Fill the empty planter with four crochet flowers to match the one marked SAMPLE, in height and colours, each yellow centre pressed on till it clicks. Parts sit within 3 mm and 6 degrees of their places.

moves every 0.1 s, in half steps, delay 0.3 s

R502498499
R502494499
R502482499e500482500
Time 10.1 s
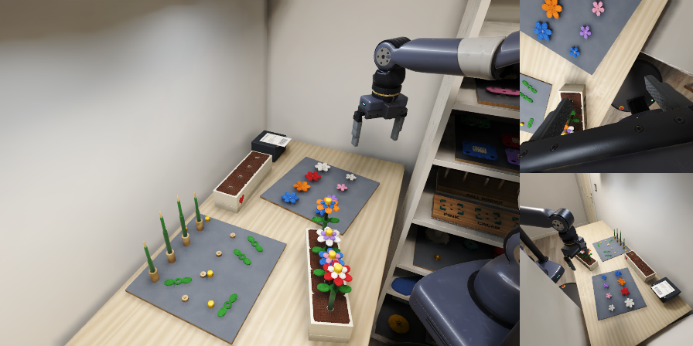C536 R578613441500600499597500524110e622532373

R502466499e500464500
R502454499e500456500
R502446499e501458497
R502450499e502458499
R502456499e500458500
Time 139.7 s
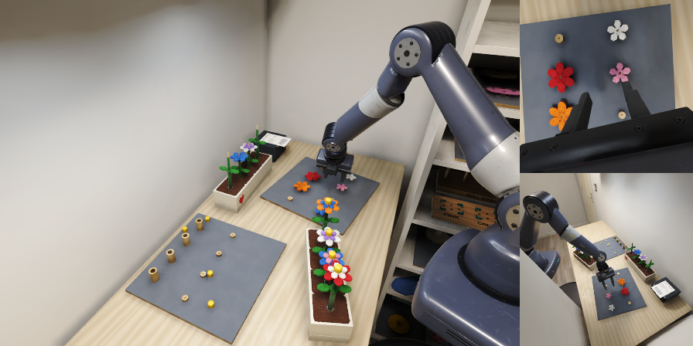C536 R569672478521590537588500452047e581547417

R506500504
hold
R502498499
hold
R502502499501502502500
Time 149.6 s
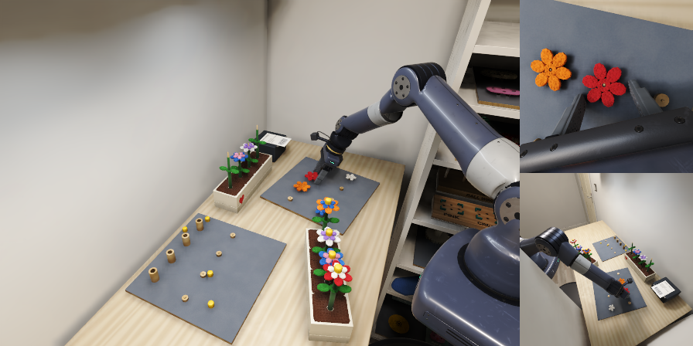C536 R553683496462593504511501599061e594571436

R500502500502500499496
hold
R500502500500500500496
hold
R502502499503500501496
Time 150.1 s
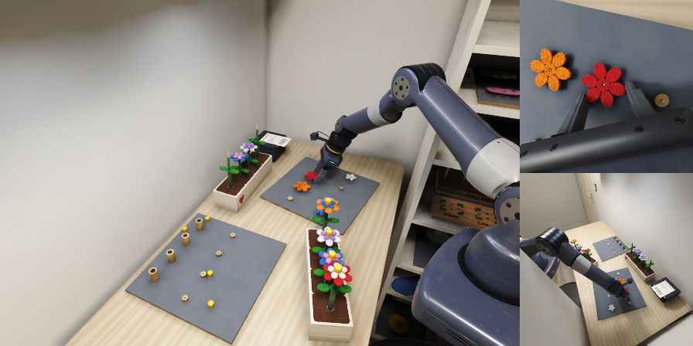C536 R553683497463593504511501599055e594571436

R501502497503500501505
R501502497500500500500
hold
hold
R496470496502502499490
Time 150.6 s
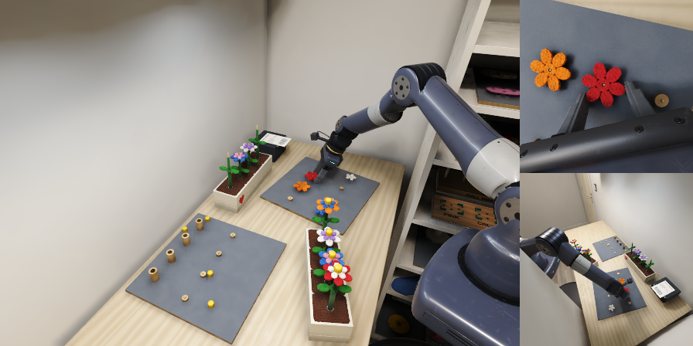C536 R553683497462593504511500599054e594571436

R489436492502506499500
R468410480500514500500
R451412469498524501500
R433420460500528500500
R427428456500528500500
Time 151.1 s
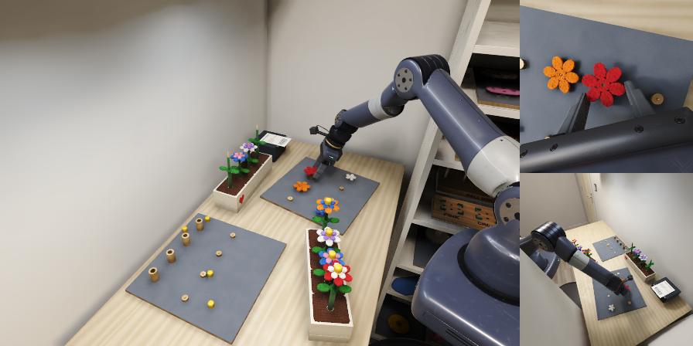C536 R549672495463593506517500599054e593562432

R419432454500528500500
R417438454499526503500
R417444454499526503500
R416444453498528501500
R413448452500528500500
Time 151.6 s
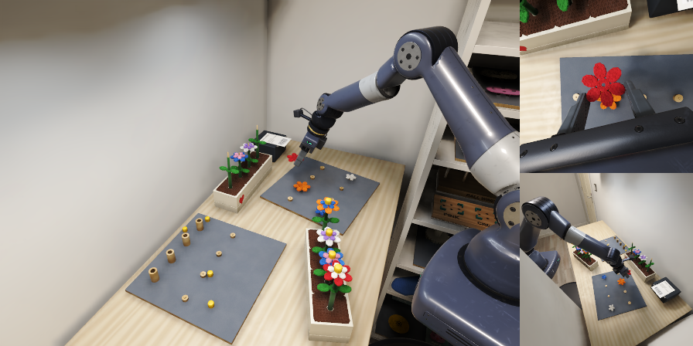C536 R529654484466593516541500591054e583547418

R411450453501528502500
R409452456501528502500
R407454457498528501500
R408460459498528501500
R407460462501528502500
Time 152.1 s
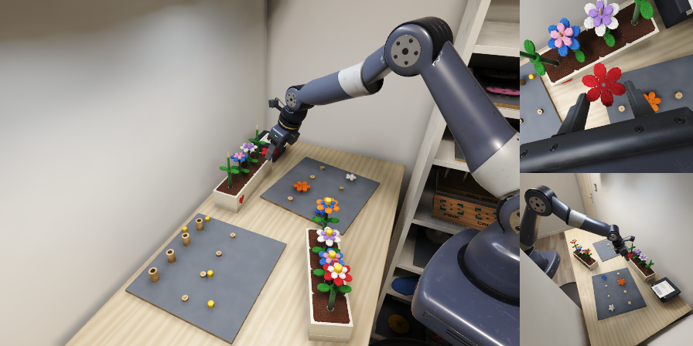C536 R505640472471593524564500577054e572542405

R414466471501524502500
R428476487501520502500
R456488497498514501500
R481496503
R496498504
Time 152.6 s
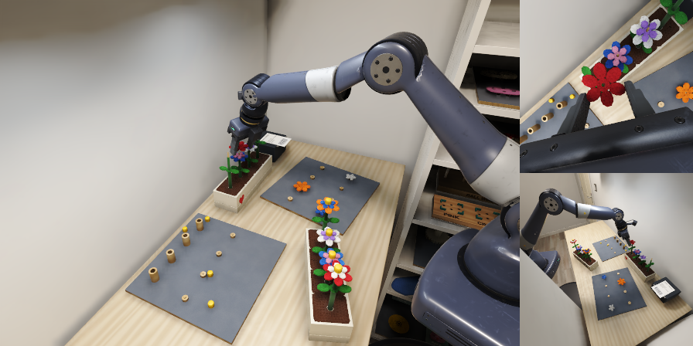C536 R481631464477593530580500560054e560550399

R501498502501500502500
hold
hold
R495504494
R485510487
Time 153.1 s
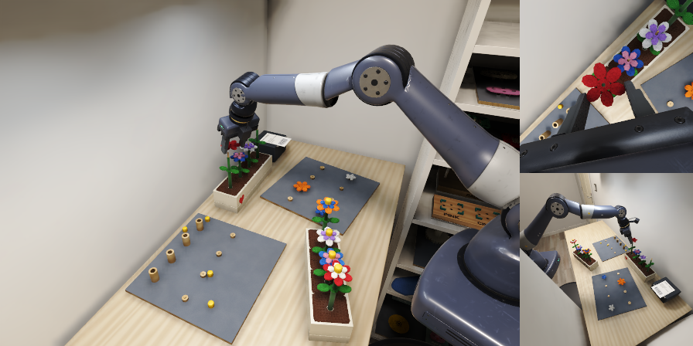C536 R478631464478593530582501558054e558553399

R488512490
R498512496
R504514500
R504516498
R502520499
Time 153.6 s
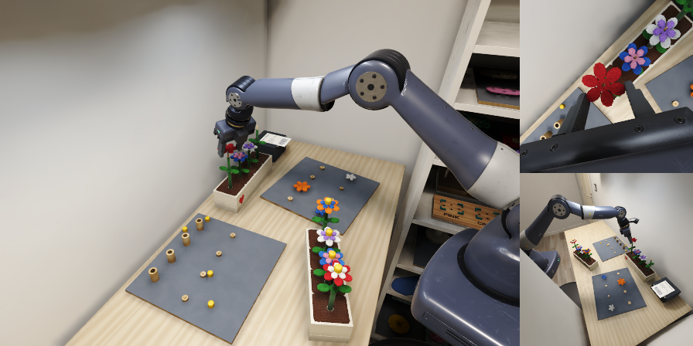C536 R476633462478593530582500558054e556555398

R502522499
R503520501
R503514501
hold
R504500498
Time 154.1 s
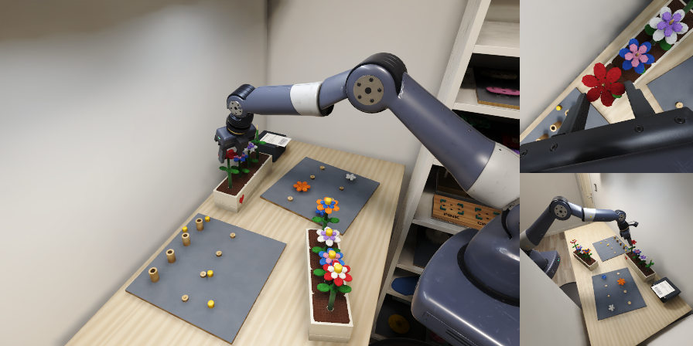C536 R476639462478593530582501558054e555557399

hold
hold
hold
R503498501500502500510
R503498501500502500508
R502498499500500500500
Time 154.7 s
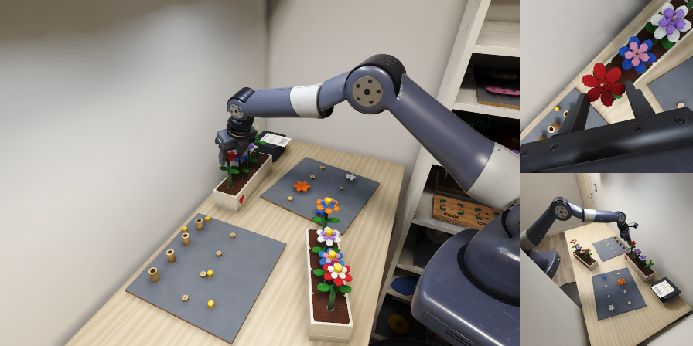C536 R476640462478593530582501558054e555557399

hold
R502494499
R503476501
R507456501500502500500
R535444507500510500500
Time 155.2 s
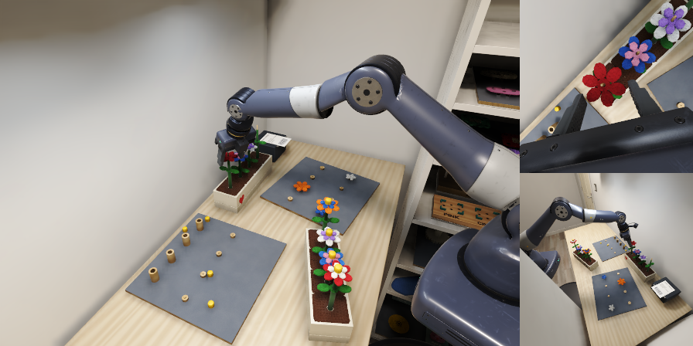C536 R476640462478593530582500557064e555557399

R568446515500518500485
R597468523500524500500
R609498526500528500500
R614518526500532500500
R612526527500532500500
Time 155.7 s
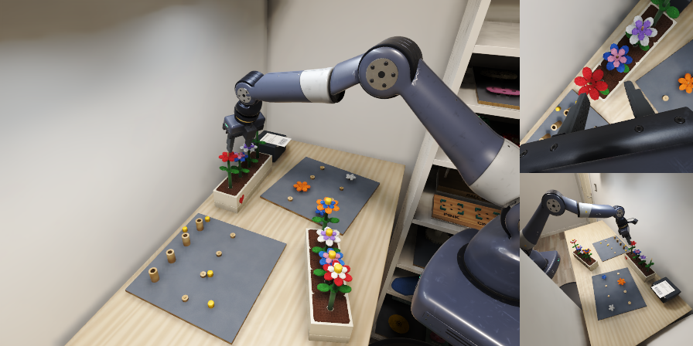C536 R488629465482593533588500547047e563545398

R609530526499530498500
R607534527499530498500
R610538528500532500500
R607540527500532500500
R606542528500532500500
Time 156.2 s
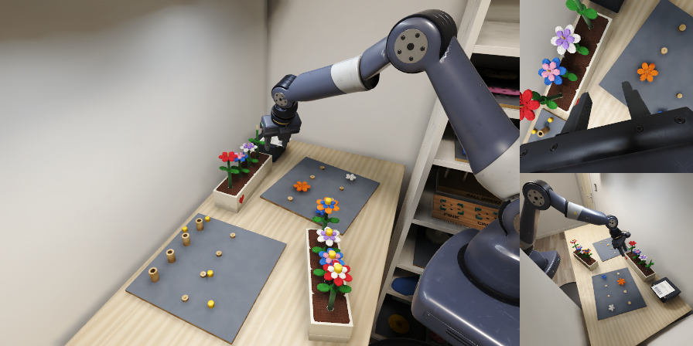C536 R518636473492593537598500520047e574537401

R604542529500532500500
R604546529500532500500
R603548527500530500500
R601550528500530500500
R600550530499532498500
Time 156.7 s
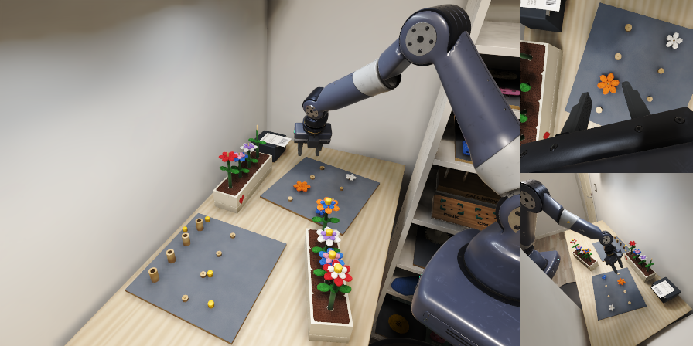C536 R546648481503593537600501490047e582537408

R597552532499530498500
R595554533500530500500
R592558537500532500500
R584558538502530499500
R563548531502524499500
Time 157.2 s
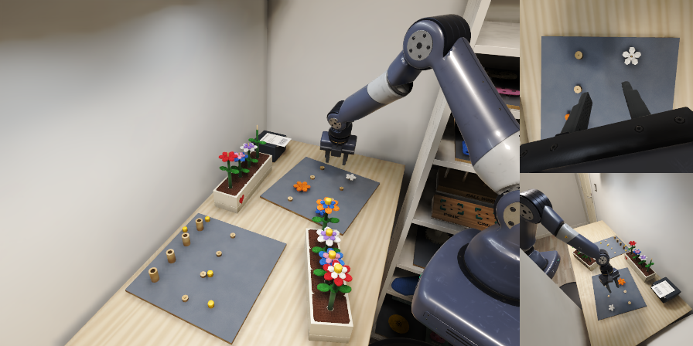C536 R572663489514593534593500462047e589544419

R538534523500516500500
R521520514500508500500
R511510508502504499500
R504502503
hold
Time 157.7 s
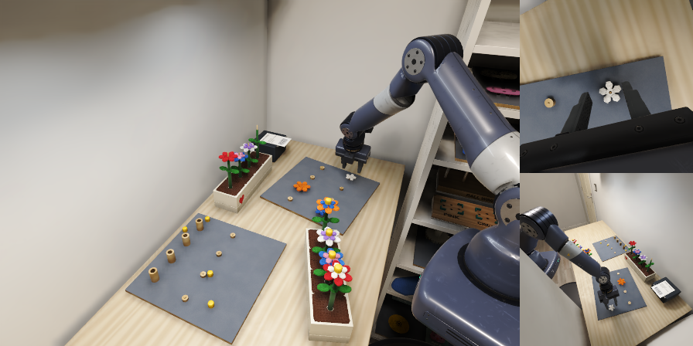C536 R587675497520593531584500445047e594555428

R502498499
hold
R501502497500502500500
R500516496500508500500
R502530495500512500495
R502528495
R501518497
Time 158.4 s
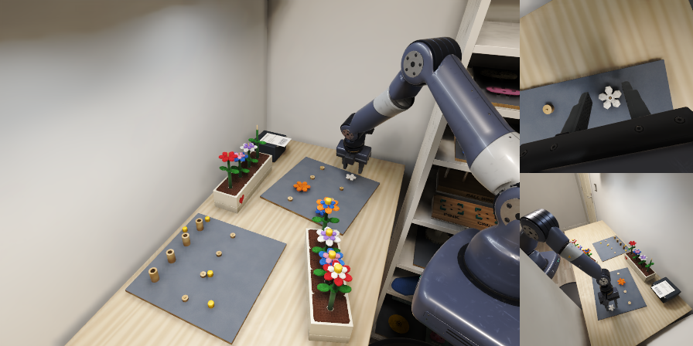C536 R587676497521593531582500443047e593557429

R501510497
hold
hold
R502498499501500502496
hold
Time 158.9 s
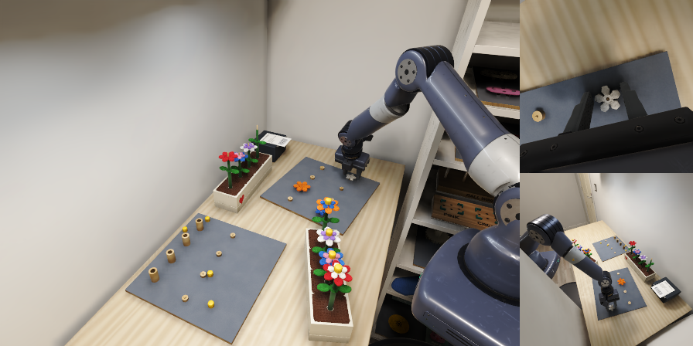C536 R587681497523593530580500440042e592560431

R502498499500502500496
hold
R499498498500500500496
R502498499500498500505
R502498499
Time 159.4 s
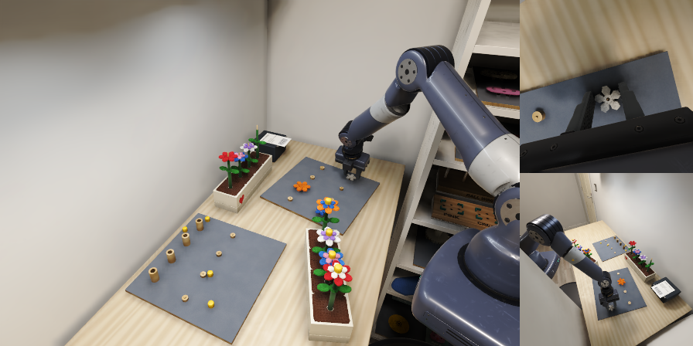C536 R587681497523593530579500439038e592560431

hold
hold
R501484497500500500490
R494466496
R467444488500488500500
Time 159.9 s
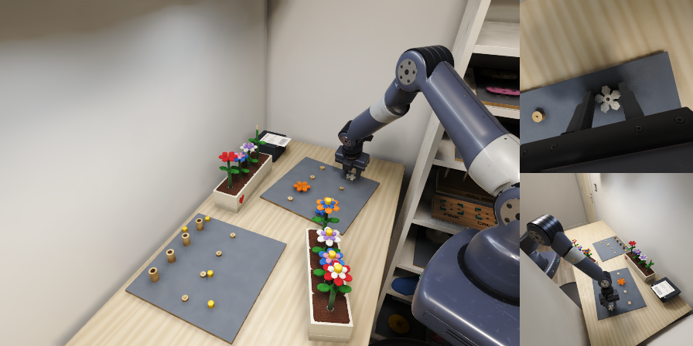C536 R587681497523593530580500440037e592560431

R436432479500476500500
R415430473500468500500
R407440471500464500500
R403444468500462500500
R403448468500462500500
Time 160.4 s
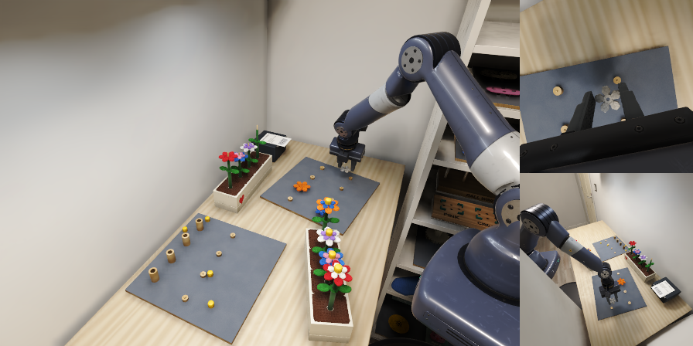C536 R575667493518593533588500452037e589550423

R402450469498462501500
R400450470498462501500
R398450471500462500500
R400452470501462502500
R400454470501462502500
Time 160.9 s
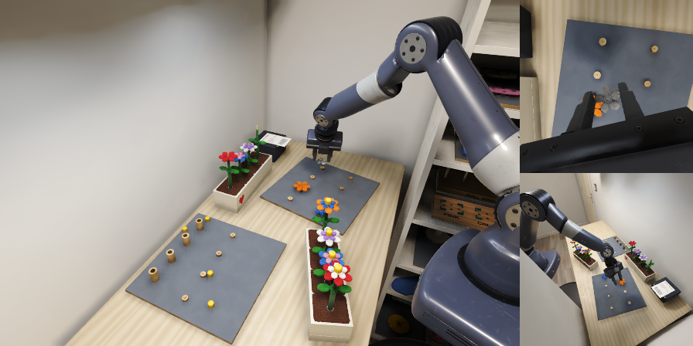C536 R548653485505593537599500486037e581542412

R399454468500462500500
R397456469500462500500
R397456469500462500500
R397458469500462500500
R397460469501462502500
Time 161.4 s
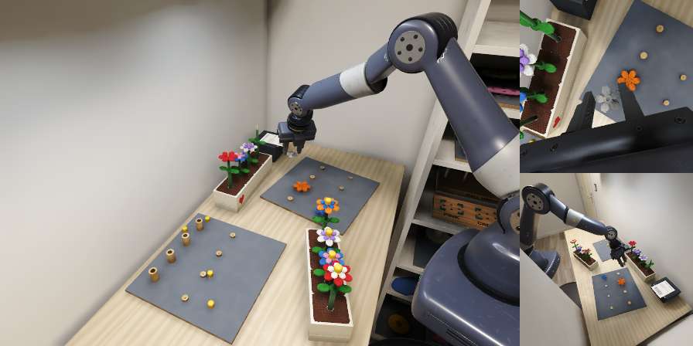C536 R520641477492593537598500522037e574540404

R395462470501462502500
R396462471500462500500
R393464473498462501500
R400472479499464503500
R421484486501472502500
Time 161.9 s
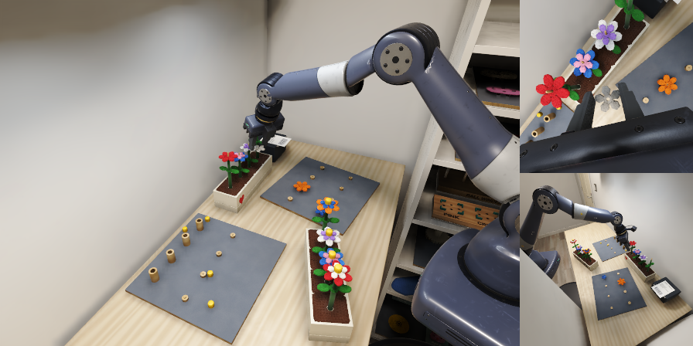C536 R491631469480593531583499555037e564546400

R452494493501482502500
R476500501501490502500
R488500504
R496500502500498500500
hold
